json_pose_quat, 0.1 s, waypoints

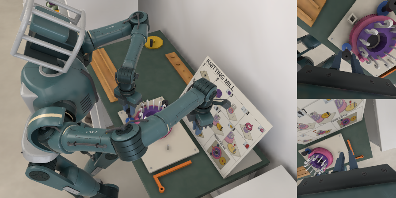R 537 -170 221, 0 0 -100, 25 -97 0, 14. L 284 33 98, 1 0 -100, 79 -62 1, 28. Base. Camera 334 -840 1143, 3 67 -74, 100 -4 0
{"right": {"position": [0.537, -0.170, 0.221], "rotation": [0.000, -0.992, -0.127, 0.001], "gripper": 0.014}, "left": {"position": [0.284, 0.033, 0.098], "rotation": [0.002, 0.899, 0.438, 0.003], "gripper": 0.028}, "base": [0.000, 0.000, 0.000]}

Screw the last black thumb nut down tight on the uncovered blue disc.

{"right": {"position": [0.537, -0.170, 0.222]}, "left": {"position": [0.284, 0.033, 0.079], "gripper": 0.001}}
